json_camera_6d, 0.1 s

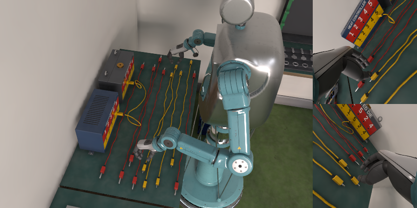R 113 -255 1879, -5 58 81, -99 -14 4, 19, tips 15 29 124, 24 64 125, 6 64 125. L -53 240 1415, -11 75 65, 93 31 -21, 19, tips 15 -30 124, 24 -64 125, 7 -64 125. Base. Camera 2048, 3 -68 -73
{"right": {"position": [0.113, -0.255, 1.879], "rotation": [-0.138, 0.802, -0.582, -0.989, -0.142, 0.038], "gripper": 0.019, "thumb": [0.015, 0.029, 0.124], "index": [0.024, 0.064, 0.125], "middle": [0.006, 0.064, 0.125]}, "left": {"position": [-0.053, 0.240, 1.415], "rotation": [0.361, -0.582, 0.729, 0.926, 0.314, -0.207], "gripper": 0.019, "thumb": [0.015, -0.030, 0.124], "index": [0.024, -0.064, 0.125], "middle": [0.007, -0.064, 0.125]}, "base": [0.000, 0.000, 0.000]}

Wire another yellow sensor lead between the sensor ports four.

{"right": {"position": [0.118, -0.252, 1.889], "rotation": [-0.243, 0.785, -0.570, -0.970, -0.194, 0.146], "gripper": 0.019, "thumb": [0.015, 0.030, 0.124], "index": [0.024, 0.064, 0.125], "middle": [0.006, 0.064, 0.125]}, "left": {"position": [-0.052, 0.252, 1.417], "rotation": [0.267, -0.611, 0.745, 0.962, 0.219, -0.165], "gripper": 0.019, "thumb": [0.015, -0.029, 0.125], "index": [0.024, -0.064, 0.125], "middle": [0.007, -0.064, 0.125]}, "base": [0.000, 0.000, 0.000]}
